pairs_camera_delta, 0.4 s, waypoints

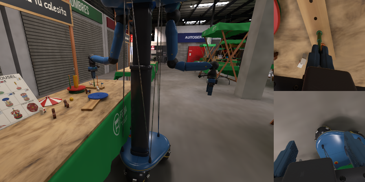R 617 11 1078, 0 96 28, -38 26 -89, 94. L -509 -162 1478, -1 96 29, 59 -23 77, 6. Base. Camera 1168, 1 -96 -28

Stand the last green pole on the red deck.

R: position x=+0 y=+0 z=+0 | L: position x=-3 y=-28 z=-14 rotation rx=+0.1 ry=+0.0 rz=+0.1 grip=-6 | base forward=+0 left=+0 turn_left=+0.0
